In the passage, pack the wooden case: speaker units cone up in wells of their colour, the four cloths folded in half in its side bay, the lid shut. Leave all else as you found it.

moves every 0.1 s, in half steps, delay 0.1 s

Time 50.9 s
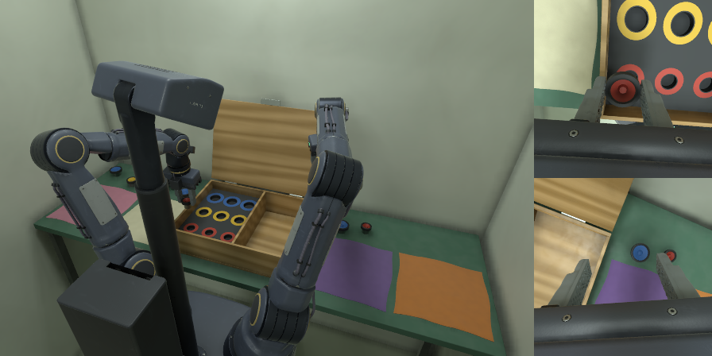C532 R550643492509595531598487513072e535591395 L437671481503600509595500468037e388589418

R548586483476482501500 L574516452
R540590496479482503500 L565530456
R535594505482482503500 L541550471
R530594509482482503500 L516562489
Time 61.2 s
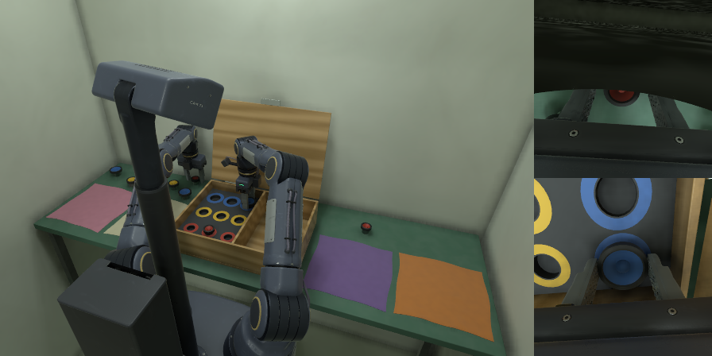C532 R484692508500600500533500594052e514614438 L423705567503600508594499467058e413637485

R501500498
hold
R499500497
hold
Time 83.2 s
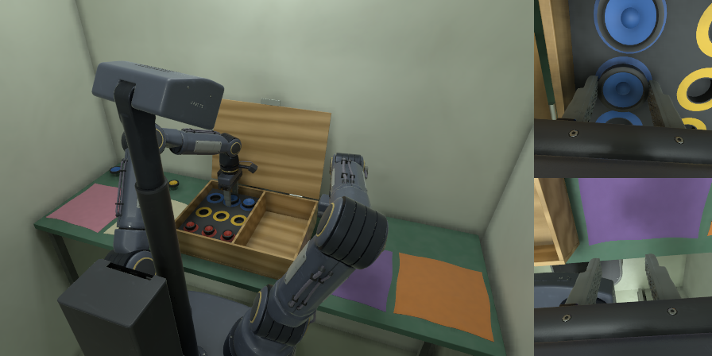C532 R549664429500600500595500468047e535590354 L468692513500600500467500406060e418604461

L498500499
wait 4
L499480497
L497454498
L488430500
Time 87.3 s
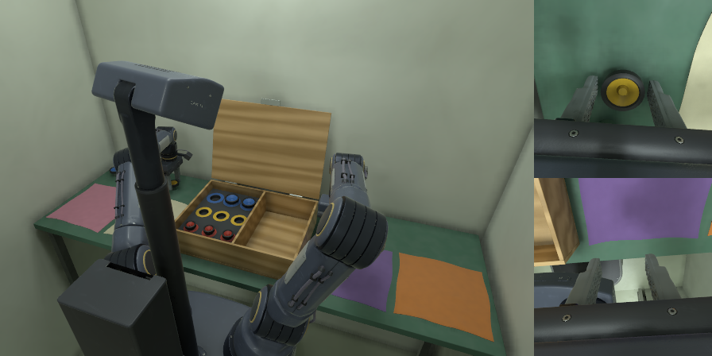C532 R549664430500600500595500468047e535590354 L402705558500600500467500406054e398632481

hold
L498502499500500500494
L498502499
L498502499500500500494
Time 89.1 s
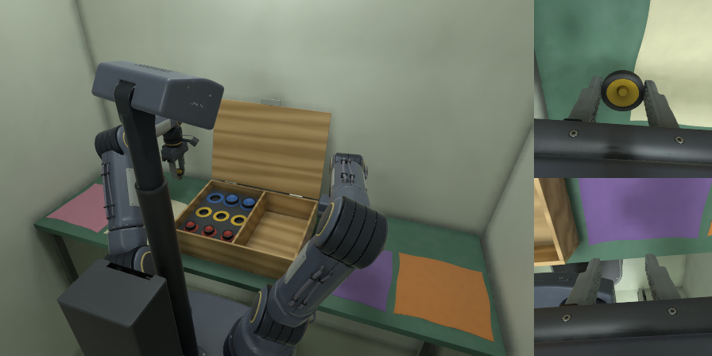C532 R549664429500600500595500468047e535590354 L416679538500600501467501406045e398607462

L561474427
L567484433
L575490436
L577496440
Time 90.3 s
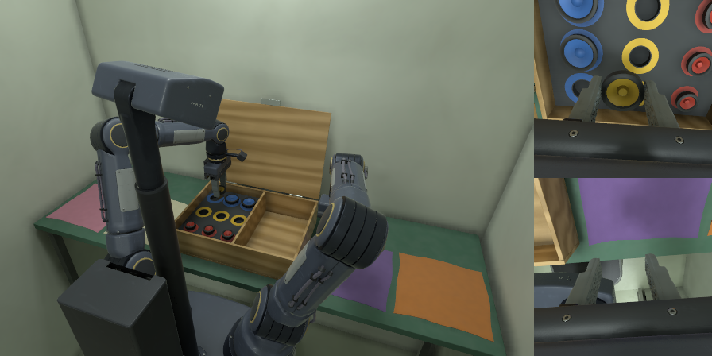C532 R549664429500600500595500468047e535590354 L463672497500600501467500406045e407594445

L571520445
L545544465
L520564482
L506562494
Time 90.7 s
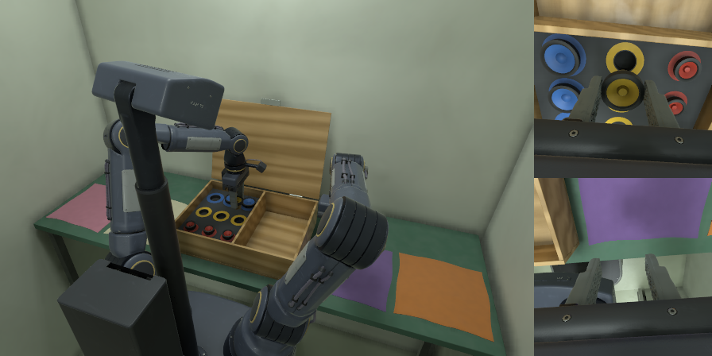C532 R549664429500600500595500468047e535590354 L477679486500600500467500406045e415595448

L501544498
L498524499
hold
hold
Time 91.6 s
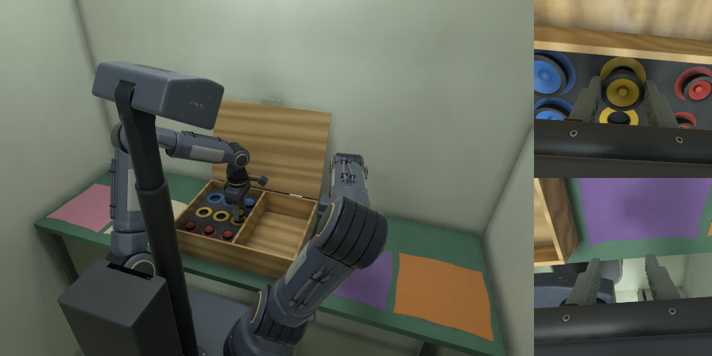C532 R549664429500600500595500468047e535590354 L477687486500600500467500406045e416596450

L499510497
L500510500
L500510500
L500512500
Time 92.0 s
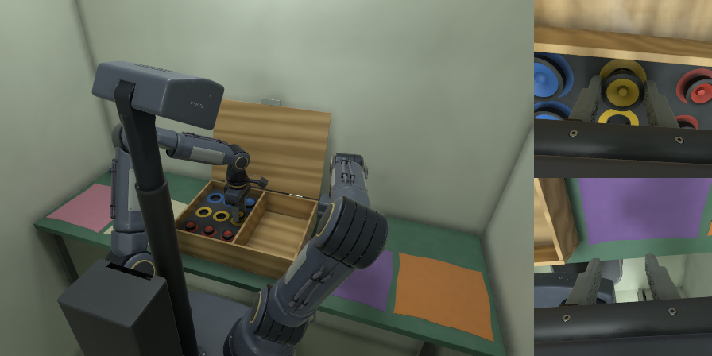C532 R549664429500600500595500468047e535590354 L477689486500600500467500406045e417596450

L498512499
L498512499
L498510499
L500510500
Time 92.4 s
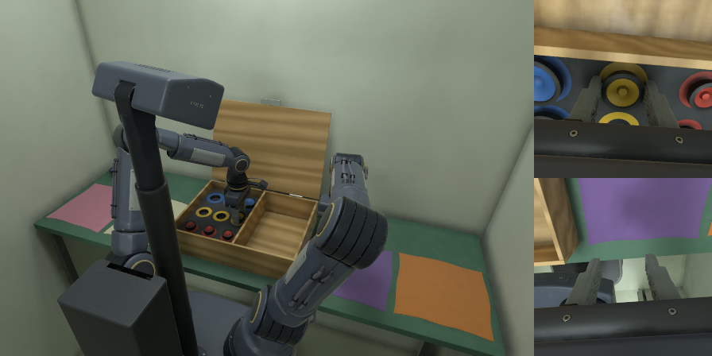C532 R549664429500600500595500468047e535590354 L477692486500600500467500406045e417597451

L501508498
L498500499
hold
hold
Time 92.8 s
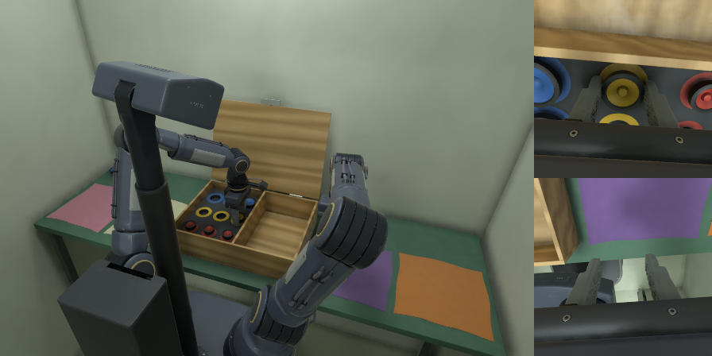C532 R549664429500600500595500468047e535590354 L477692486500600500467500406045e417597451

L501502498
hold
hold
L500502500500500500510
hold
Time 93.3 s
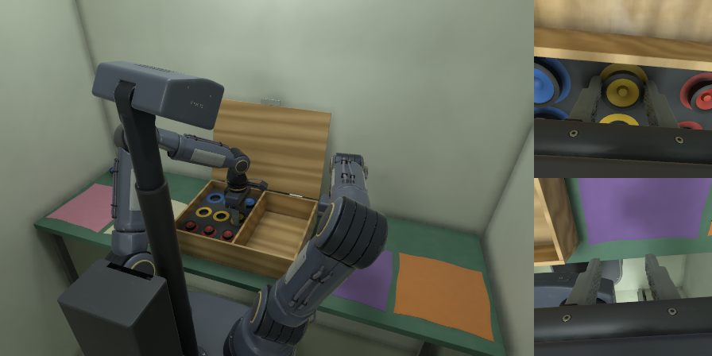C532 R549664429500600500595500468047e535590354 L477692486500600500467500406045e418597451

hold
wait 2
L499500497
hold
hold
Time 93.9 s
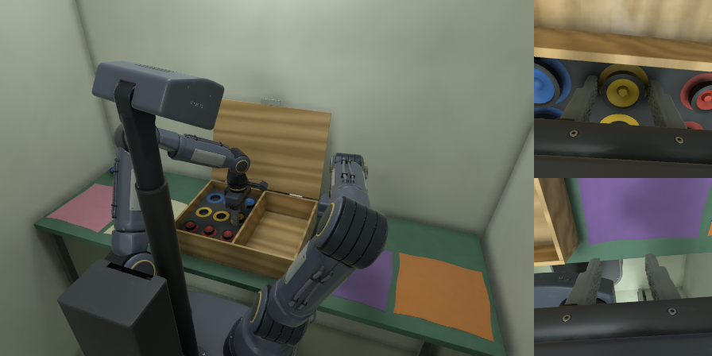C532 R549664429500600500595500468047e535590354 L477692486500600500467500406055e418597451

hold
hold
hold
L497502501
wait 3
R519502493 L500474500
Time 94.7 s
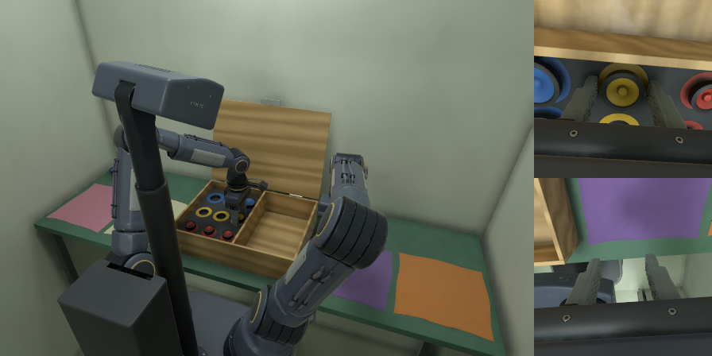C532 R549664429500600500595500468047e535590354 L477692486500600500467500406055e417597451

R540502485 L500446500
R561500477 L501432498
R573500473 L499438497
R582500471 L498444499
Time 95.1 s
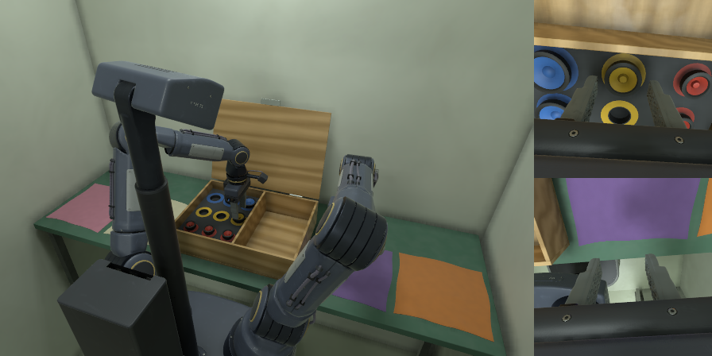C532 R559664426500600500595501468047e534590353 L477681486500600500467500406055e415594447

R582502471 L498458499
R576502472 L500476500
R565502474
R552500480
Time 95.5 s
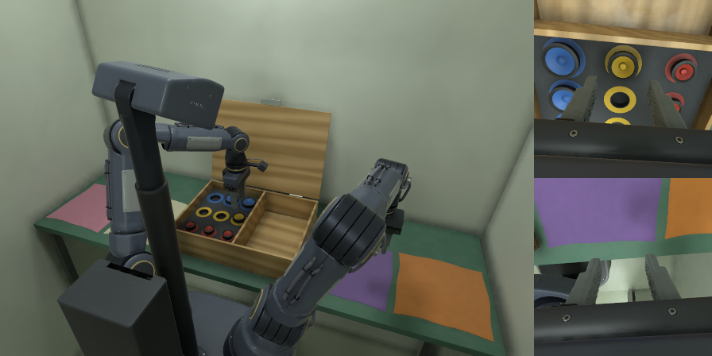C532 R574664421499600500595501468047e534590355 L477673486500600500467500406055e413594446

R537500485
R519502493
R507502497
L498502499
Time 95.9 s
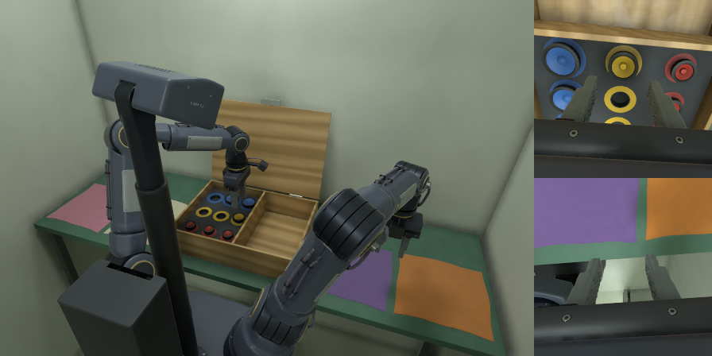C532 R582664418499600500595501468047e534589358 L477673486500600500467500406055e414594446

hold
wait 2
B500503500
B500510500
B500521500
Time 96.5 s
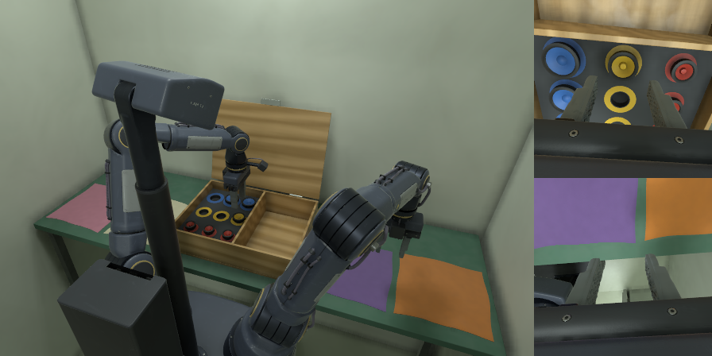C532 R582664418500600500595500468047e534589358 L477673486500600500467500406055e413594446

B500533500
B500543500
B500550500
B500557499
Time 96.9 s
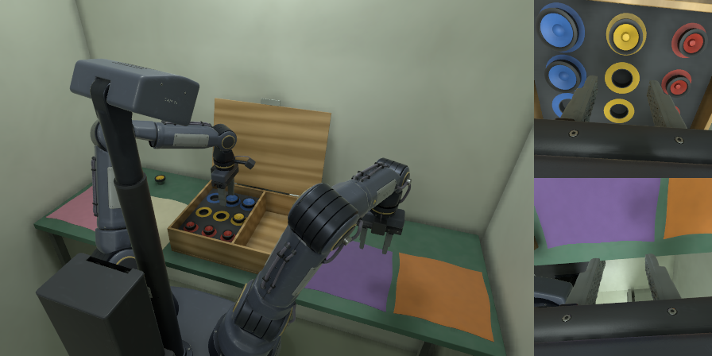C532 R570664422500600500595500468047e522589362 L465673490500600500467500406055e401594450

B500564499
B500567500
B500567500
B500566500
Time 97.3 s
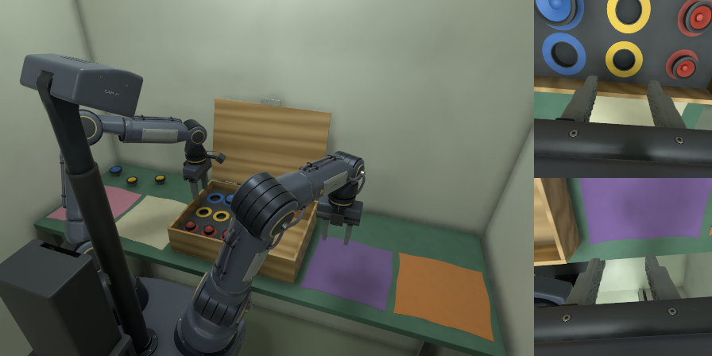C532 R545664431500600500595500468047e497589371 L440673499500600500467500406055e376594459

B499565500
B499560500
B500553499
B500545499
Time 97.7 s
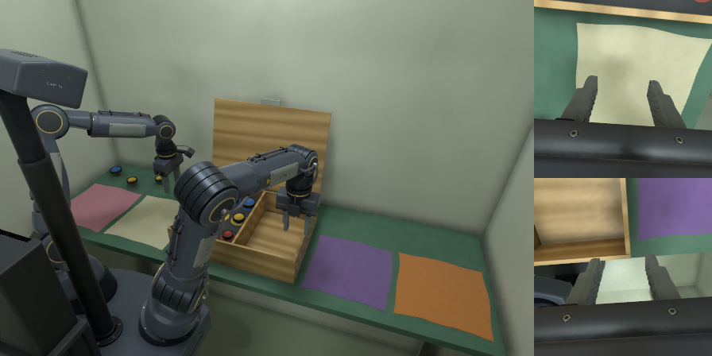C532 R519664439500600500595500468047e471589380 L414673508500600500467500406055e351594468

B500535500
B500524500
B500512500
hold
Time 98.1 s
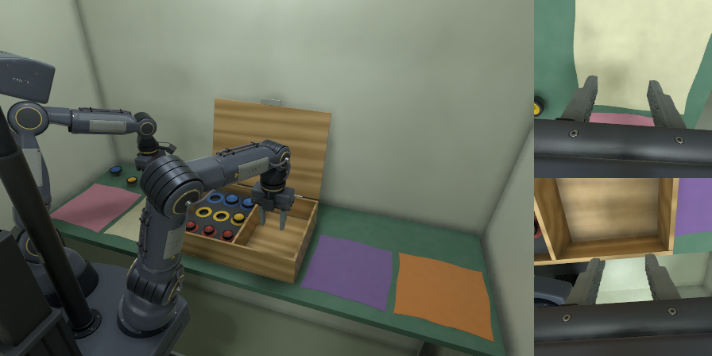C532 R504664445500600500595500468047e457589385 L400674513500600500467500406055e336594473

hold
hold
hold
L492506521500498500513
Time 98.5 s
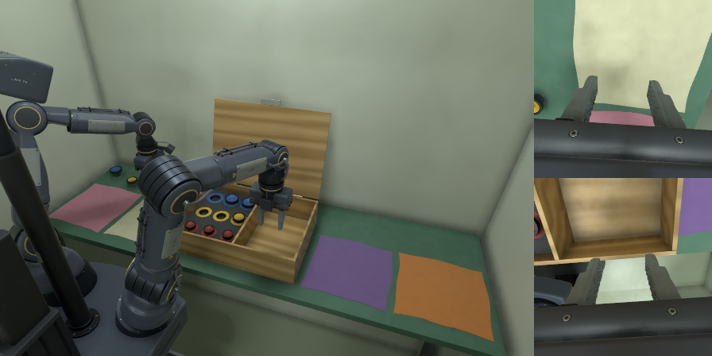C532 R504664445500600500595500468047e456589385 L399673513500600500467500406055e335594473

L486512545500496500500
L480520570500494500500
L477524587500492500500
L474526595500490500500
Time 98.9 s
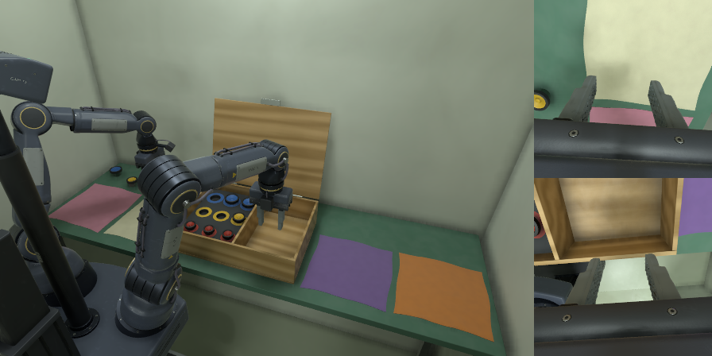C532 R504664445500600500595500468047e456589385 L397676522500600500469500405065e336596477

L473526596501490498500
L473526594501490498500
L474524592502492501500
L475524593502492501500
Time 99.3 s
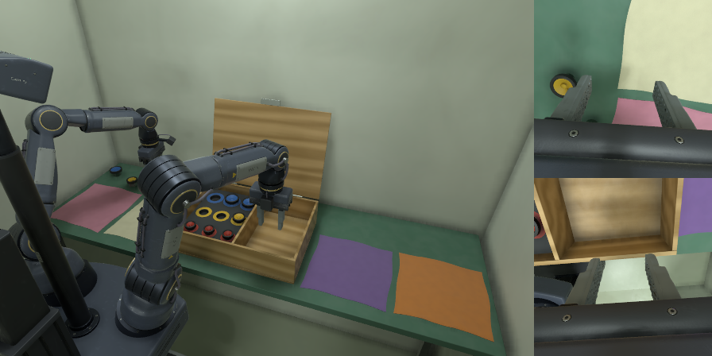C532 R504664445500600500595500468047e456589385 L391681545500600499477499403068e340605490

L475528593503490499500
L477540582501492498500
L480556570500494500500
L487570544
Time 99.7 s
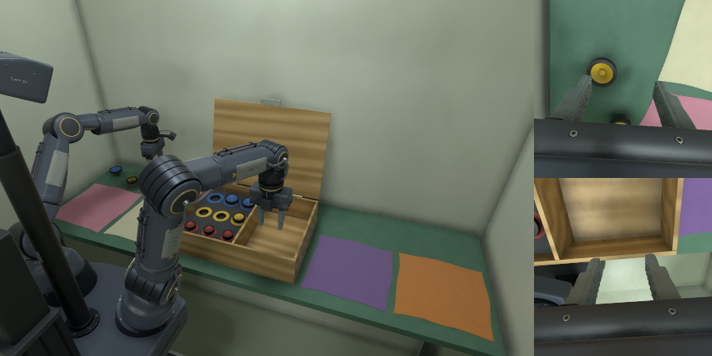C532 R504664445500600500595500468047e456589385 L386687562500600500482500402068e343614498

L495572516503498499500
L499558502
L498538499
L498524499
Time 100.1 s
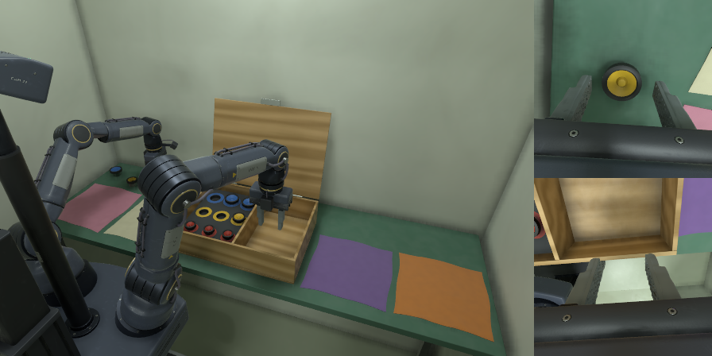C532 R504664445500600500595500468047e456589385 L385701568500600500484500401068e345622503

L499516497
L501508498
hold
hold
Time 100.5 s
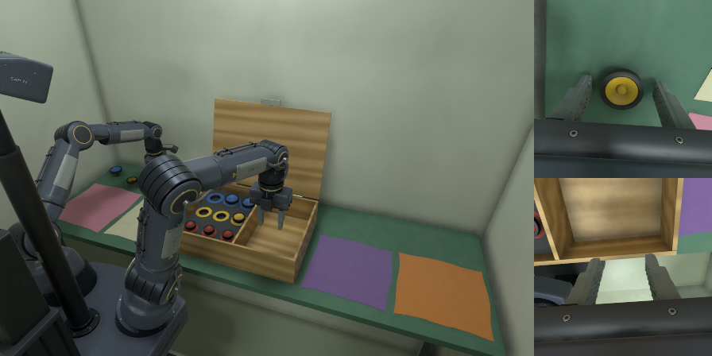C532 R504664445500600500595500468047e456589385 L385705568500600500484500401068e345623504

hold
hold
L499500497500500500494
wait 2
L500500500500500500494
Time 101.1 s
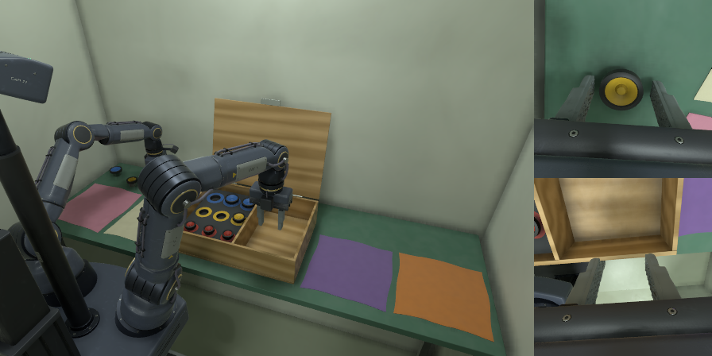C532 R504664445500600500595500468047e456589385 L385705567500600500484500401062e345623504

hold
L498502499500500500494
hold
L498500499500500500494
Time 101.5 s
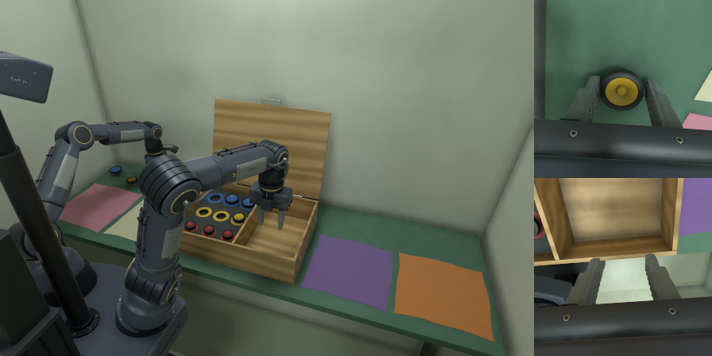C532 R504664445500600500595500468047e456589385 L385705568500600500484500401050e345623504

hold
L501500498500500500494
hold
L500500500500500500494
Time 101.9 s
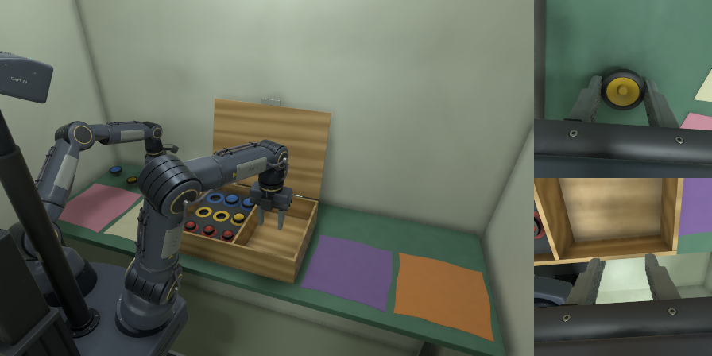C532 R504664445500600500595500468047e456589385 L385705568500600500484500401045e345623504

L498500499
hold
hold
hold
L499478497
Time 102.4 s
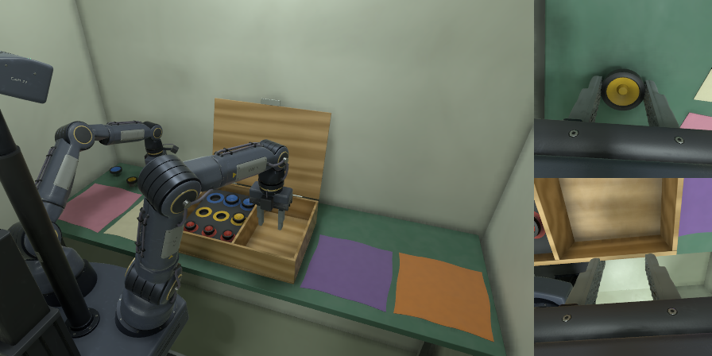C532 R504664445500600500595500468047e456589385 L385705568500600500484500401045e345623504

L500452496
L505430489
L514420478500496500500
L534430457500488500500
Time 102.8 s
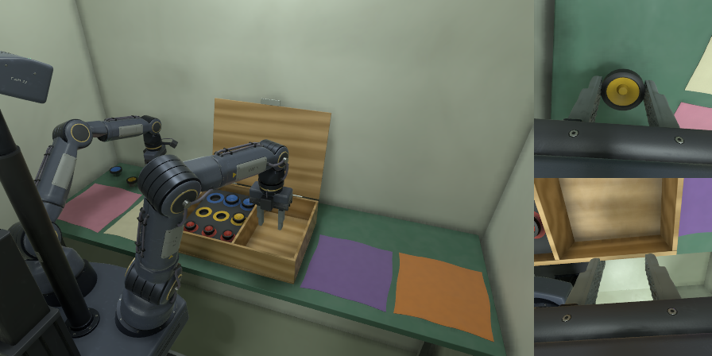C532 R504664445500600500595500468047e456589385 L385696567500600500484500401045e345620502

L551452440500482500500
L561468432500480500500
L564472431500480500500
L565474430500480500500
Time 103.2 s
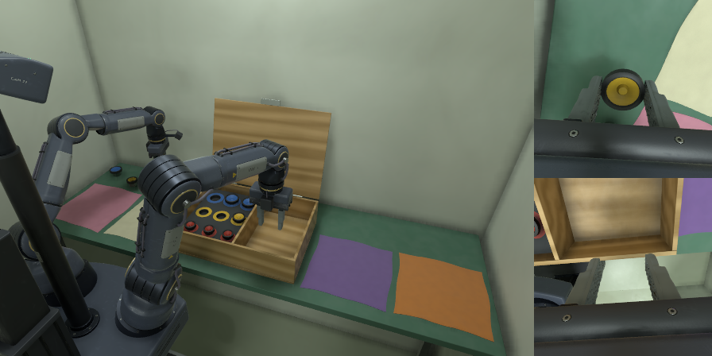C532 R504664445500600500595500468047e456589385 L395684556500600500496500400045e347611495

L563474429500480500500
L564474427500478500500
L562476430500480500500
L565474430500480500500
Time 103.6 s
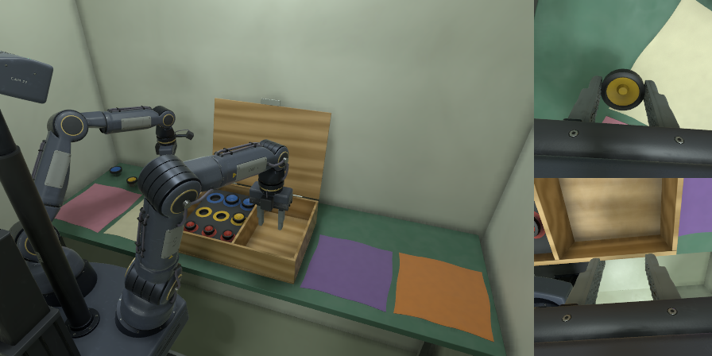C532 R504664445500600500595500468047e456589385 L409678541500600501511501401045e353606488

L565474430499480497500
L569480430499484497500
L569486430500488500500
L571492431
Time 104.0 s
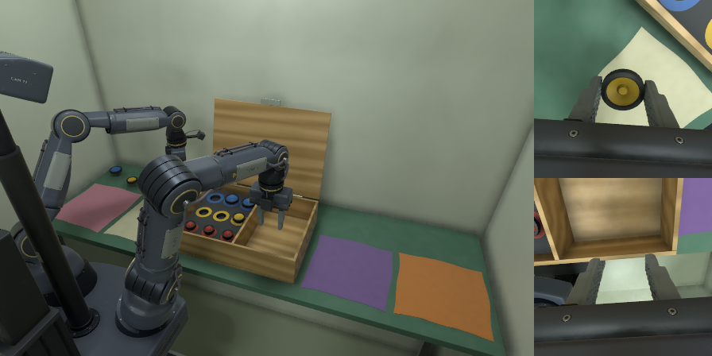C532 R504664445500600500595500468047e456589385 L423673526500600501525501403045e359603481

L572498434
L572500434
L573500432
L572500434
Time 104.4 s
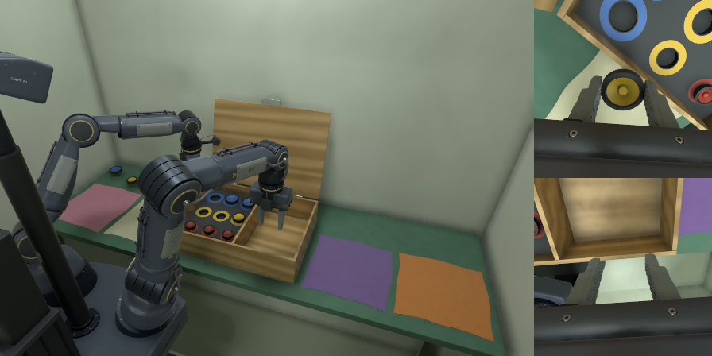C532 R504664445500600500595500468047e456589385 L440672510499600501527501404045e372605475

L574502433
L572510434
L563520440
L543542461
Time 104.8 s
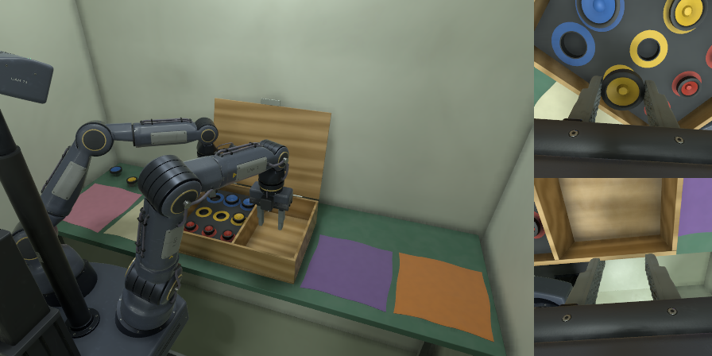C532 R504664445500600500595500468047e456589385 L456673496499600501527501404045e384609470

L519562481
L503562495
L498546499
L498524499
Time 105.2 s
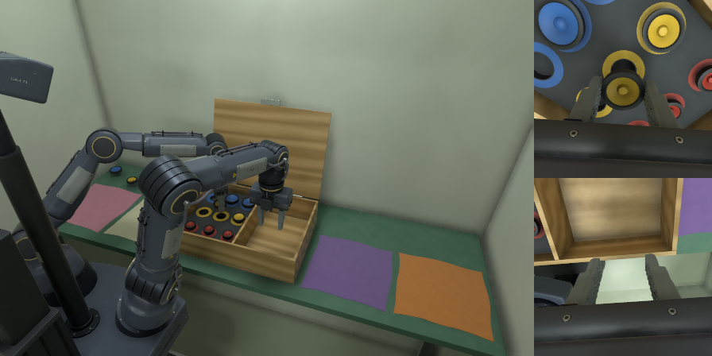C532 R504664445500600500595500468047e456589385 L460684492499600501527501404045e387612470

hold
hold
hold
L498502499
L498506499
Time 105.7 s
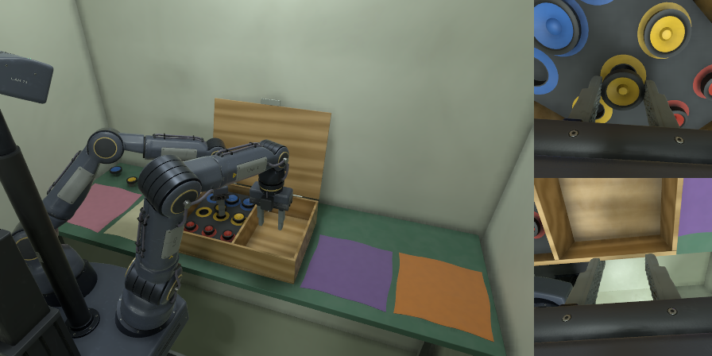C532 R504664445500600500595500468047e456589385 L460687492500600501527501404045e387612470

L498510499
L497510501
L497510501
L498510499
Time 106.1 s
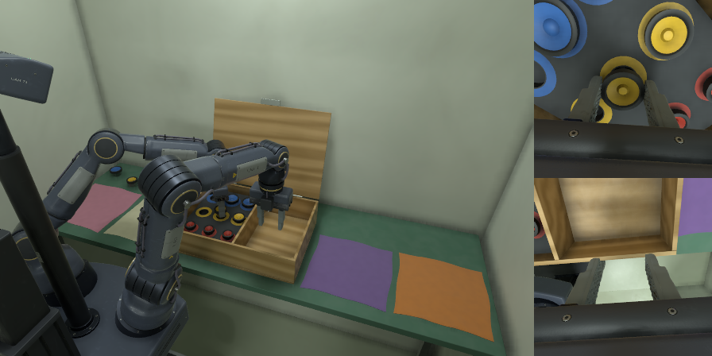C532 R504664445500600500595500468047e456589385 L460689492500600501527501404045e387613471

L498510499
L498510499
L498512499
L498512499
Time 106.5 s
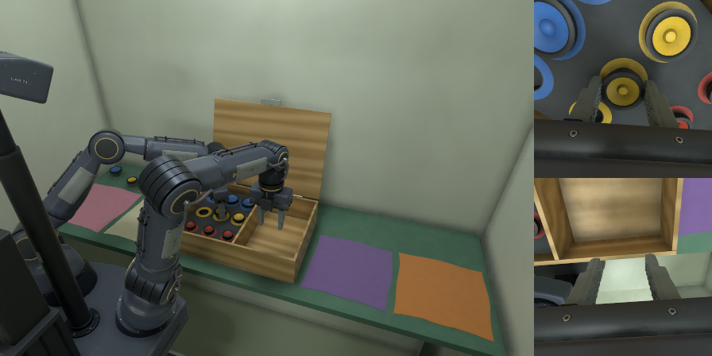C532 R504664445500600500595500468047e456589385 L460690492500600501527501404045e387613471

L497512501
L497510501
L498508499
hold
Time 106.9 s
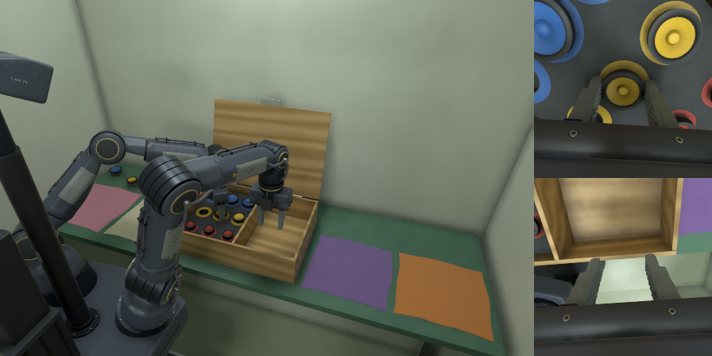C532 R504664445500600500595500468047e456589385 L460692492500600501527501404045e388614471

L498500499
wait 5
L500502500500500500510
hold
L498502499
hold
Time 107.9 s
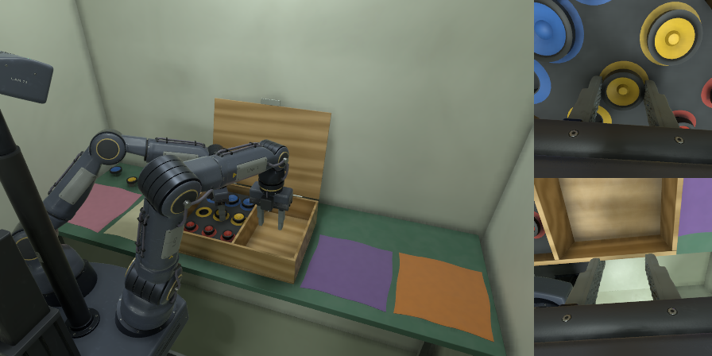C532 R504664445500600500595500468047e456589385 L460692492500600501527501404051e388614471

L498500499
hold
hold
L498478499
L497454498
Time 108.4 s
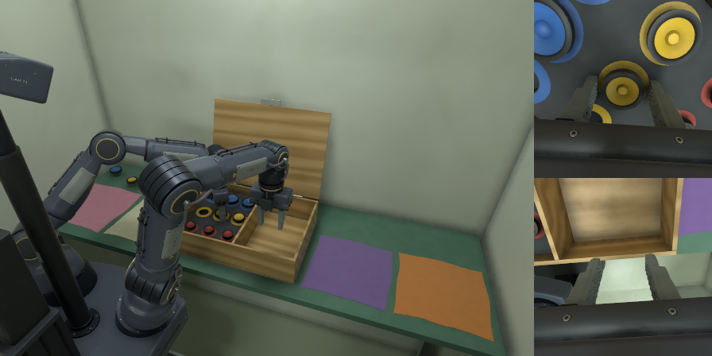C532 R504664445500600500595500468047e456589385 L460692492499600501527501404055e388614471

L489432503501498498500
L477424511500494500500
L452444529500484500500
L431474547498476499511
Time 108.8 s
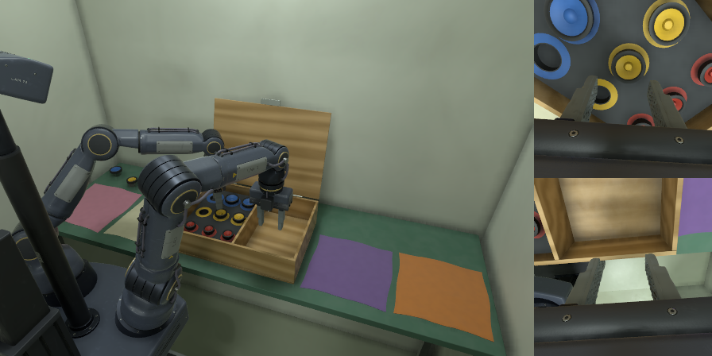C532 R504664445500600500595500468047e456589385 L457678494500600501530501405055e384610470

L420494554498472499500
L417500554500470500500
L417502554500472500500
L415502558500472500500
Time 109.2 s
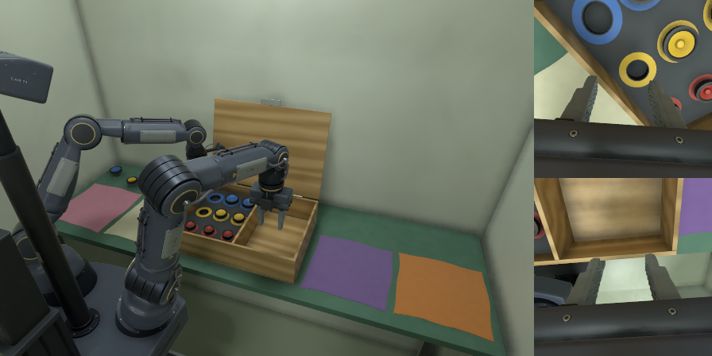C532 R504664445500600500595500468047e456589385 L440676505500600501550500413059e372603473

L419502555500472500500
L417502554500472500500
L417504554500472500500
L416506556500472500500
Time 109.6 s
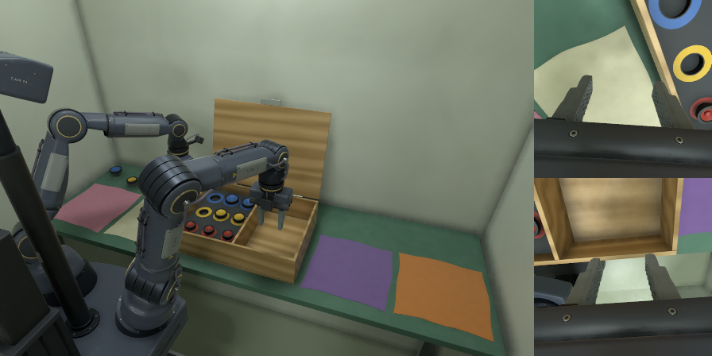C532 R504664445500600500595500468047e456589385 L423676517501600500566500425066e360599475

L419510555500474500500
L419514555500476500500
L417516554500478500500
L418518553500478500500
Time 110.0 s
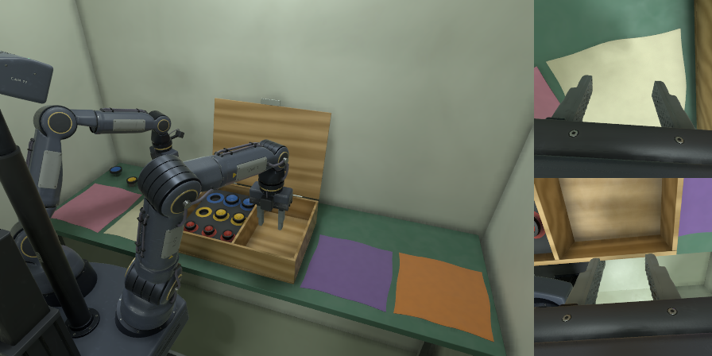C532 R504664445500600500595500468047e456589385 L405678529501600500579499439066e351598477

L420516554502478501500
L419518555501476503500
L419518555500476500500
L419518555500476500500
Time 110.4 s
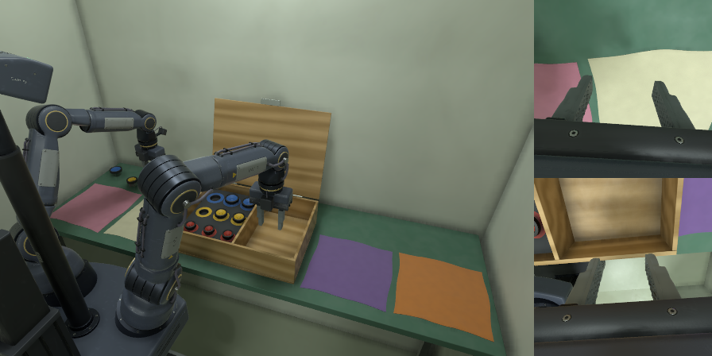C532 R504664445500600500595500468047e456589385 L388682541500600500589500454066e345599480

L419516555500478500500
L420516554500478500500
L420518554502478501500
L420520554502478501500
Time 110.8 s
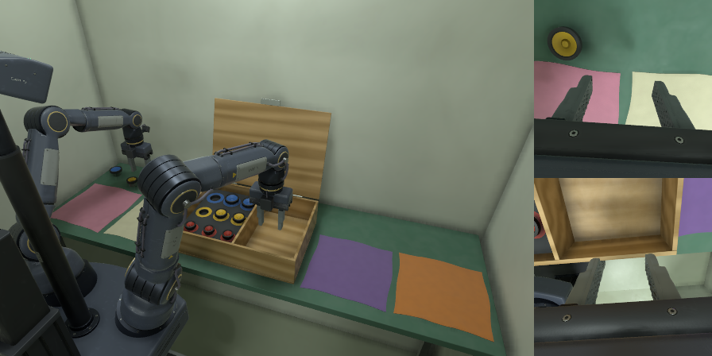C532 R504664445500600500595500468047e456589385 L371685553501600500595500469066e340601485

L425530550500478500500
L433542543500480500500
L457558528502488501500
L481568512
